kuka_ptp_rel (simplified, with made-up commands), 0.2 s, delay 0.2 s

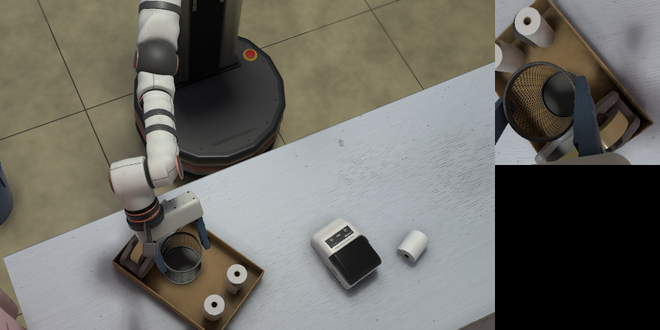R joints 58 26 47 27 -74 157, 634 -417 90, 57 4 -82, 8 -100 0, 84. Torso joints 658. Camera 968 -531 1325, -34 26 -91, 43 90 10

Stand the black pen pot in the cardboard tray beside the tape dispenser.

PTP_REL {A1 0.51, A2 0.18, A3 -0.10, A4 0.00, A5 -0.44, A6 -0.09}
GRIP(95.6)
